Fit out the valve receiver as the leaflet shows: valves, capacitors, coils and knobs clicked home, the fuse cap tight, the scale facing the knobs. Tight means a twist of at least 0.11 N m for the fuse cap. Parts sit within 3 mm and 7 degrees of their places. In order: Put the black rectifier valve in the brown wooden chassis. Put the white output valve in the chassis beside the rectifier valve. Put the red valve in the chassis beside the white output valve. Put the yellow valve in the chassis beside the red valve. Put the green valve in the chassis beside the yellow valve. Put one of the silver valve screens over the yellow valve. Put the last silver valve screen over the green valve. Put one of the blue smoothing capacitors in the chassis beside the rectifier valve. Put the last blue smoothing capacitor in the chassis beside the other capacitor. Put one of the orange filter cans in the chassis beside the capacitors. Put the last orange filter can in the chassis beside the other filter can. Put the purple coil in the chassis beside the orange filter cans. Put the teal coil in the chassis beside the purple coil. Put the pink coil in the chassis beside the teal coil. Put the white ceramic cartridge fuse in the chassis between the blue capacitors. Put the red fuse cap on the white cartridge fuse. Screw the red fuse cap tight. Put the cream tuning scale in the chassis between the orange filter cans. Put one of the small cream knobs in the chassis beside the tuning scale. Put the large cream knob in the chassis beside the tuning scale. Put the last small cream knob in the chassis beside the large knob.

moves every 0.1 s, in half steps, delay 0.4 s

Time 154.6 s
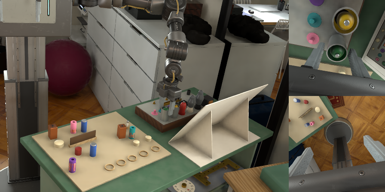C527 R404609574500600500406500465110e344540559 L549710624500600500564500423052e545604675

Re500500500 L399484468500496500500e499490449
L392496464501496502500
L389500463501496502500
L388502466
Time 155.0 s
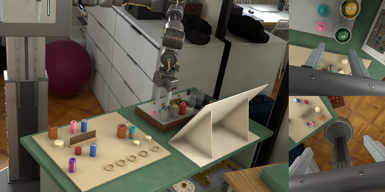C527 R404609574500600500406500465110e344540559 L540697621501600500564499424052e545601674

L388502466500498500500
L388504466500496500500e476502392
L387506464e467502384
L387508464501496502500e458506383
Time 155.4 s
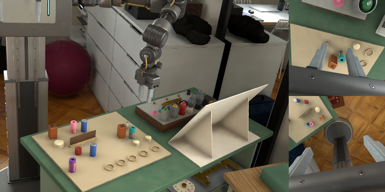C527 R404609574500600500406500465110e344540559 L518696614500600500566500425041e544600659

L387512464501496502500e448514383
L392518464500496500500e438520384
L392524466e431524389
L400532470498498501500
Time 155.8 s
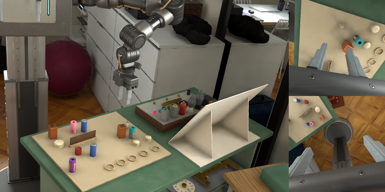C527 R404609574500600500406500465110e344540559 L495697607501600500568500427041e537601636

L416542473498498501500
L443550482
L469552492
L491542499
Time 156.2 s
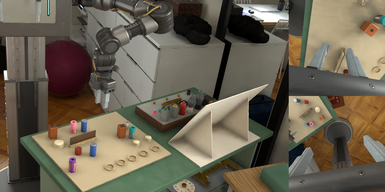C527 R404609574500600500406500465110e344540559 L473701600501600500570500428041e523606613

L498530501
L500514500
hold
hold
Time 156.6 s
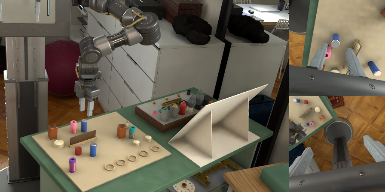C527 R404609574500600500406500465110e344540559 L462711597500600500570500429041e516616607

hold
hold
L498512501
L497526499
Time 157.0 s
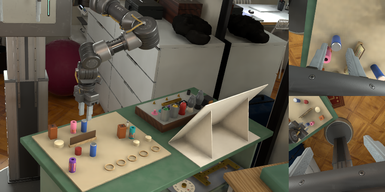C527 R404609574500600500406500465110e344540559 L462714597500600500570500429041e515617607

L496540499
L497544499
L498540501
L500526500e496514501
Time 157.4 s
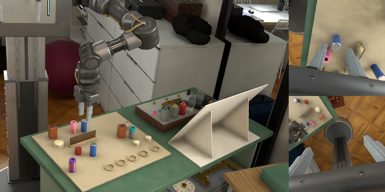C527 R404609574500600500406500465110e344540559 L462715597500600500570500429041e515619607

hold
L500502500
L500500500
L500500500500500500460
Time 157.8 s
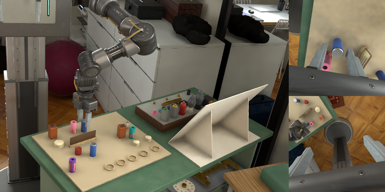C527 R404609574500600500406500465110e344540559 L461723597500600500570500429041e514625608

hold
hold
hold
hold
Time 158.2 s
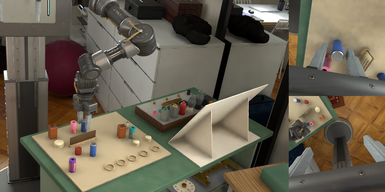C527 R404609574500600500406500465110e344540559 L461724597500600500570500429035e514625608

hold
L500496500
L500492500
L500480500
L500468500
L498460501
L498458501
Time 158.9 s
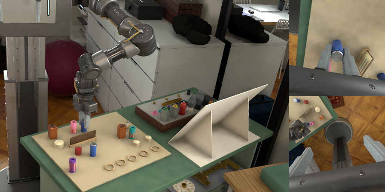C527 R404609574500600500406500465110e344540559 L461724597500600500570500429023e514624608

L500464500
L500476500
L500488500
hold
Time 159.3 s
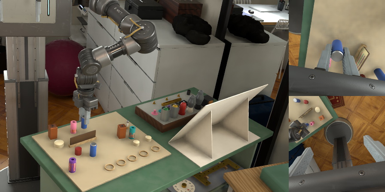C527 R404609574500600500406500465110e344540559 L461718597500600499570500429023e515619607

L498498501
hold
hold
L506490504
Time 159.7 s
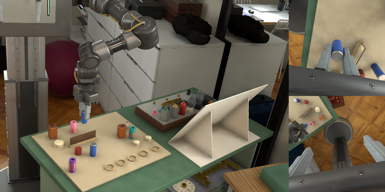C527 R404609574500600500406500465110e344540559 L461713597500600500570500429023e515617607

L516480509500498500500
L536474523500494500500
L558474539500488500500e553472553
L581476554500482500500e571470581
L592480561500478500500e579472602
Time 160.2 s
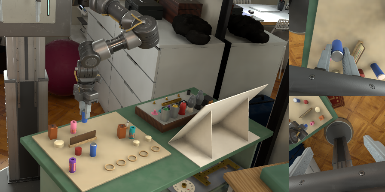C527 R404609574500600500406500465110e344540559 L463711598500600500571500429023e516615608

L595486564502476499500
L597486565502476499500
L595490564500476500500
L595492564500476500500
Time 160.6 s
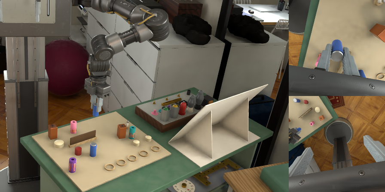C527 R404609574500600500406500465110e344540559 L477706607500600500578500437023e530610623

L597494565500474500500
L597494565500474500500
L597494563500474500500
L596496561502476499500
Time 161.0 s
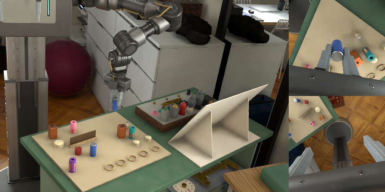C527 R404609574500600500406500465110e344540559 L497704620500600500588500452023e542607650

L594496562501476497500
L595496564499476498500
L595498564500474500500
L597498563500474500500
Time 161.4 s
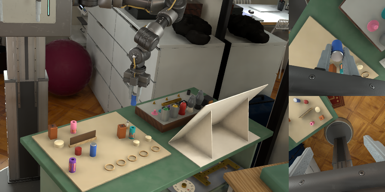C527 R404609574500600500406500465110e344540559 L517703632499600500595501468023e545605679

L597498563502474499500
L597498565501476497500
L595500564499476498500
L595500564499476498500e485504535
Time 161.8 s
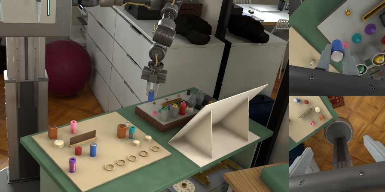C527 R404609574500600500406500465110e344540559 L537703645499600500599501486023e542605699

L596498561500474500500e489508523
L599498563500474500500
L597500563501476497500
L594500562501476497500
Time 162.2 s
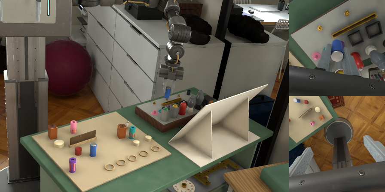C527 R404609574500600500406500465110e344540559 L557703658500600500600500503023e539604709

L594500560501476497500
L590500557501476497500
L578506551502482499500
L562512537502490499500
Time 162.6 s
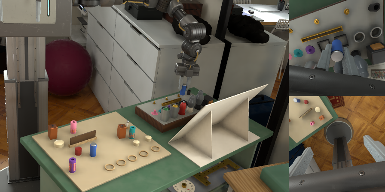C527 R404609574500600500406500465110e344540559 L577703671499600500598501521023e539605709

L538524523501496497500
L519532510
L505530502
L501522502500500500500
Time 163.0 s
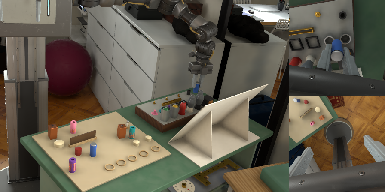C527 R404609574500600500406500465110e344540559 L593704681499600500594501533023e542606700

L498512501
hold
hold
hold
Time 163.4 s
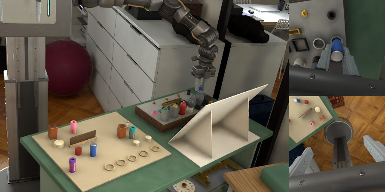C527 R404609574500600500406500465110e344540559 L596710683500600500594500533023e543608696

hold
L499502498
L499506498
L500510500
L498512501
L498512501
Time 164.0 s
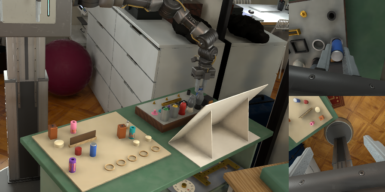C527 R404609574500600500406500465110e344540559 L596711683500600500594500533023e543608695

L500512500
L500514500
L500514500
hold
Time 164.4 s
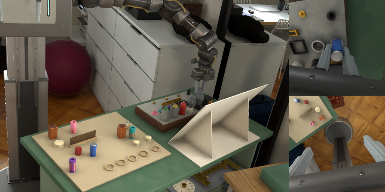C527 R404609574500600500406500465110e344540559 L596713683500600500594500533023e543609694

hold
L500500500
L500496500
L500494500
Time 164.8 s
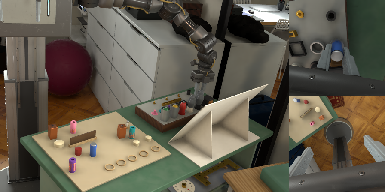C527 R404609574500600500406500465110e344540559 L596715683500600500594500533023e543610693

hold
hold
L500494500500498500514
L500494500500498500512
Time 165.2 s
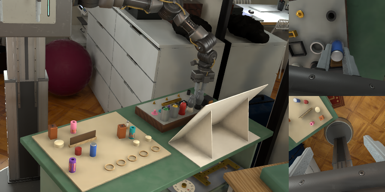C527 R404609574500600500406500465110e344540559 L596715683500600500594500533023e543610694

hold
L498496501
L498498501
L500490500
L497474499
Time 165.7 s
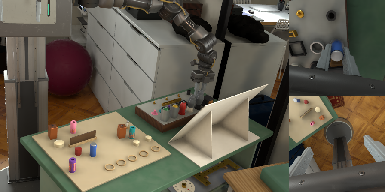C527 R404609574500600500406500465110e344540559 L596715683500600500594500534036e543610693

L491450493
L481430481500502500500
L465422466500504500500
L450428448500506500506
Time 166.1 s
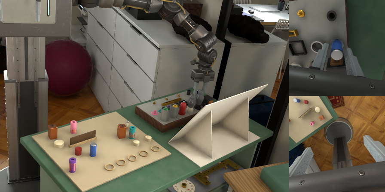C527 R404609574500600500406500465110e344540559 L596713683500600500594500534035e543609695

L438444433501508502500
L429462421501512502500
L423480415501512502500
L420494414500512500500
